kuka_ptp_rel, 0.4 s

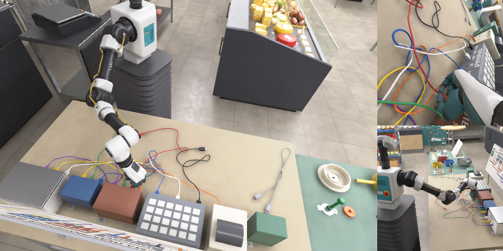R joints 23 52 70 51 -72 -42, 451 -620 31, -16 -31 -94, 91 33 -26, 0, tips 18 38 106, 19 55 108, 7 44 67, -10 42 59, -21 41 54. Torso joints 328. Base. Camera 826 -870 910, -30 59 -75, 85 52 7

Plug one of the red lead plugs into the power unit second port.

PTP_REL {A1 3.77, A2 -1.00, A3 -4.95, A4 -0.94, A5 -0.17, A6 -3.62}
GRIP(0.1)
